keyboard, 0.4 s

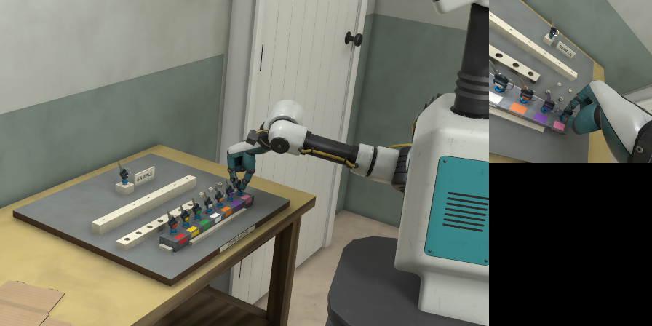R 50 696 1581, 0 100 1, -79 -1 62, 0, tips 15 37 124, 17 55 126, 6 45 62, -10 43 56, -22 42 51. Base. Camera 773, 3 38 93, 100 -9 0

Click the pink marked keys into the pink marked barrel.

> f3
